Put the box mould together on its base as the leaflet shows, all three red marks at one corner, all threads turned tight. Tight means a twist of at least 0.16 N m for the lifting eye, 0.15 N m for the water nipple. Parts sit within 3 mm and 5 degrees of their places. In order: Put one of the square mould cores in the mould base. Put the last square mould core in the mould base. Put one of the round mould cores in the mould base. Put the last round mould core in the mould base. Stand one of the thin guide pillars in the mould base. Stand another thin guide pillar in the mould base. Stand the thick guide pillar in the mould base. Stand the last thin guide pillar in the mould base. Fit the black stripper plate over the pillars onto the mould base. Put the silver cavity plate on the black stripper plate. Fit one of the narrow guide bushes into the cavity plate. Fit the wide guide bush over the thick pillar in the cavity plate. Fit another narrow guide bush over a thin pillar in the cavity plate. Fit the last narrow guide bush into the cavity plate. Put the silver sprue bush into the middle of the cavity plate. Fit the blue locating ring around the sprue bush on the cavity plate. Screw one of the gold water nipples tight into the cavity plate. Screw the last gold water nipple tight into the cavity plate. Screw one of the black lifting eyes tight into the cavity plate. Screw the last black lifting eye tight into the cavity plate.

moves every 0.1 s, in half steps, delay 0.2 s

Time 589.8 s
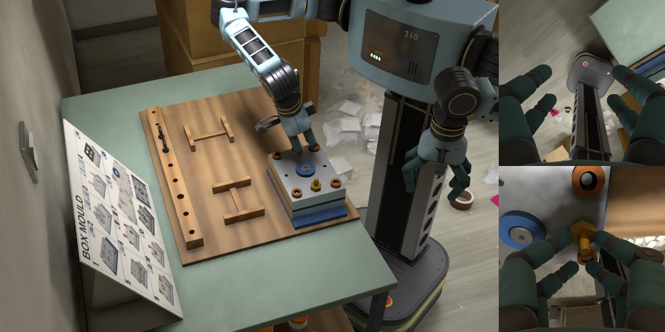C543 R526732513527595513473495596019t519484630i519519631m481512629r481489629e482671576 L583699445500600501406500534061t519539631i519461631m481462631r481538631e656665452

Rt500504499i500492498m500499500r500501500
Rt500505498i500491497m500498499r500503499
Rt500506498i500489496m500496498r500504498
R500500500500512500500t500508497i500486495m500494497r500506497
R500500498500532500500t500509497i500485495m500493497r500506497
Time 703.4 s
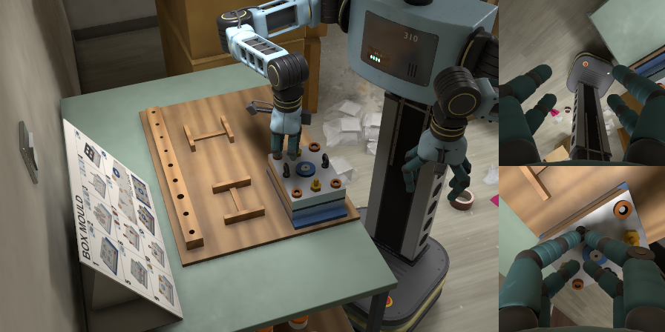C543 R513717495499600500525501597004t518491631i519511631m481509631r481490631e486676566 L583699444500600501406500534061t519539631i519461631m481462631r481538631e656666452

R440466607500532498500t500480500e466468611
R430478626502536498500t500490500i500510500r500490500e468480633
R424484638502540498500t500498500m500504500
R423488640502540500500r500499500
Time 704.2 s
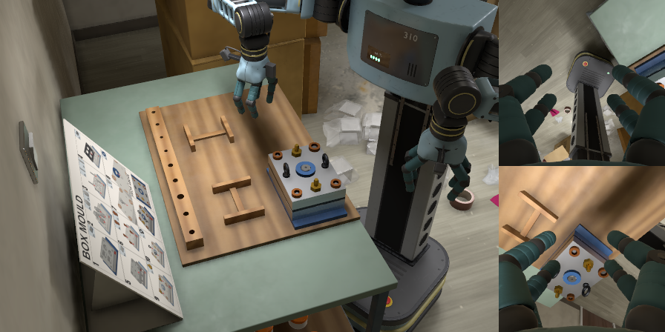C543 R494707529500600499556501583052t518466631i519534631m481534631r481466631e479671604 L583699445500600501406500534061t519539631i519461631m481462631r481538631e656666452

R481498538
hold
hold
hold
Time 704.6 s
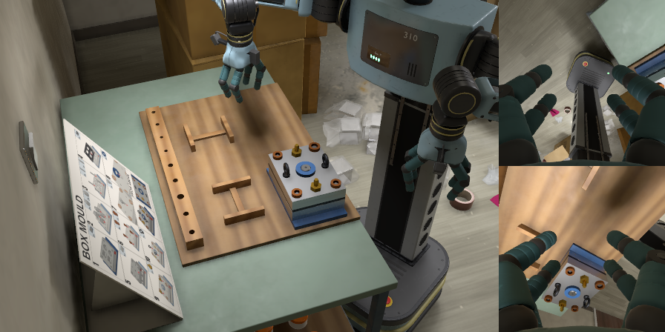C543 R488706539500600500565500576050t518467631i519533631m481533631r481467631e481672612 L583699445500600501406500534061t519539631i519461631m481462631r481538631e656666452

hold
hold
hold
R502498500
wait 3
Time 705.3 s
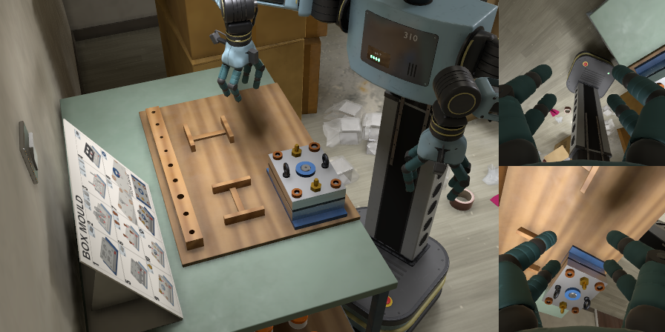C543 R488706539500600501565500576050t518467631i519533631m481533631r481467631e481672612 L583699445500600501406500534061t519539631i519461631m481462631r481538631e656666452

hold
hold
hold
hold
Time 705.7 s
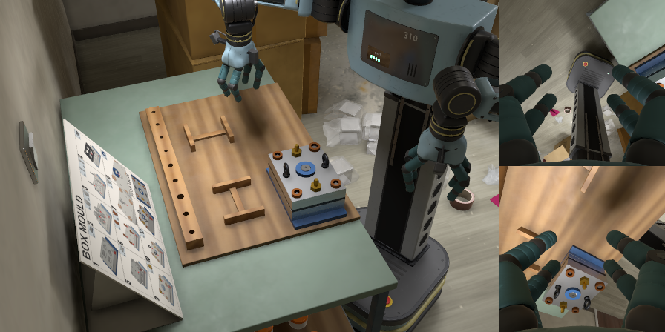C543 R488706539500600501565500576050t518467631i519533631m481533631r481467631e481672612 L583699445500600501406500534061t519539631i519461631m481462631r481538631e656666452

hold
hold
hold
hold
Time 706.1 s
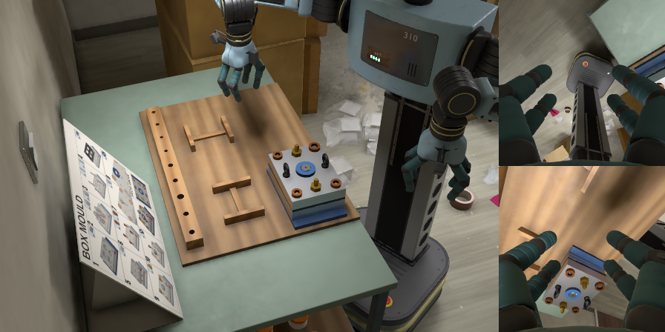C543 R488706539500600501565500576050t518467631i519533631m481533631r481467631e481672612 L583699445500600501406500534061t519539631i519461631m481462631r481538631e656666452

done
